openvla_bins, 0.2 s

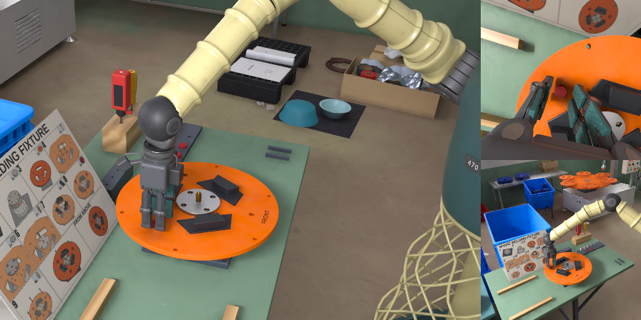R -177 117 1331, -9 86 51, 21 -48 85, 38. Base. Camera 911, 9 -86 -51

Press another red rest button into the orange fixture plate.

129 111 117 128 128 128 87 128 128 128
